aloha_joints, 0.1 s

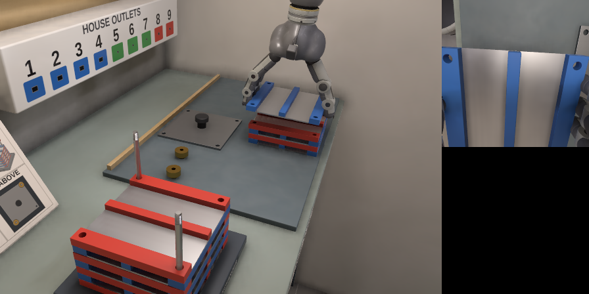R joints 51 36 37 98 -42 61 -34, 591 -216 117, 4 1 -100, 97 25 5, 152, tips 0 -96 174, 30 83 178, 0 83 178, -30 82 178. Torso joints 764. Base. Camera 270 530 462, 47 -72 -51, -82 -57 4
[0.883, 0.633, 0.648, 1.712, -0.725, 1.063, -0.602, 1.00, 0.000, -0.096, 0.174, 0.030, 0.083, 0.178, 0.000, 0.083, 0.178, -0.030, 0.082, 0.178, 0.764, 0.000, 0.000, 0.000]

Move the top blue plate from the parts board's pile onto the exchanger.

[0.841, 0.561, 0.675, 1.755, -0.694, 1.091, -0.557, 0.93, 0.000, -0.057, 0.184, 0.030, 0.060, 0.182, 0.000, 0.060, 0.182, -0.030, 0.060, 0.182, 0.764, 0.000, 0.000, 0.001]
